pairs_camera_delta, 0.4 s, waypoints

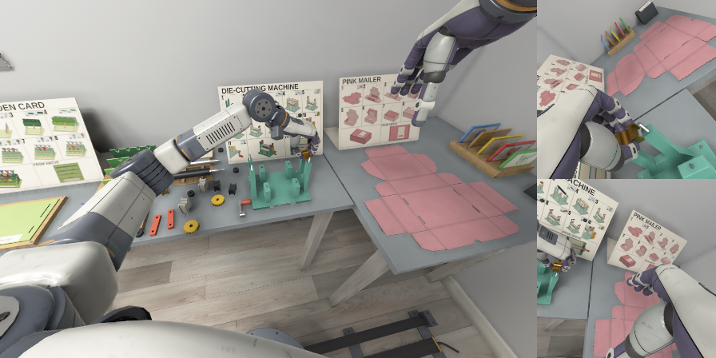R 232 -129 310, 0 69 72, 23 -71 67, 96, tips 15 -12 123, 21 106 124, 4 106 125, -13 107 122, -28 104 102. L 120 -81 603, 21 64 74, -95 30 2, 16, tips 15 -33 124, 21 -63 125, 4 -64 125, -12 -72 121, -27 -75 109. Base. Camera 540, 0 -69 -72

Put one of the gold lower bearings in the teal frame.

R: position x=+0 y=+0 z=+0 | L: position x=+5 y=+4 z=+5 rotation rx=-0.7 ry=-4.0 rz=+3.8 grip=-15 thumb thumb_x=+2 thumb_y=-18 thumb_z=-6 index index_x=+0 index_y=+12 index_z=-4 middle middle_x=+0 middle_y=+6 middle_z=-2 ring ring_x=+0 ring_y=+0 ring_z=+0 little little_x=+0 little_y=+0 little_z=+0
